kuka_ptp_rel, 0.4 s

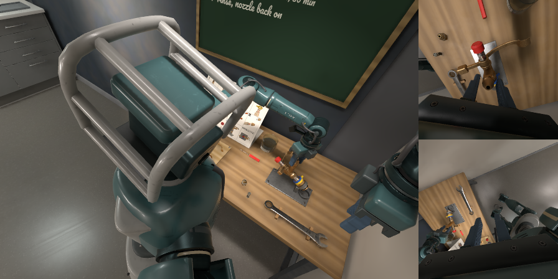R joints 142 37 -99 95 -46 109 -65, 358 -160 505, 1 0 -100, -80 -60 0, 28. L joints 98 32 -105 76 -81 81 -36, 553 190 178, -1 0 -100, 98 20 -1, 35. Torso joints 426. Base. Camera 53 -253 850, 15 66 -73, 99 -15 7

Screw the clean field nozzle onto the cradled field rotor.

L: PTP_REL {A1 0.47, A2 0.25, A3 -0.85, A4 0.21, A5 0.72, A6 -0.83, A7 47.12}
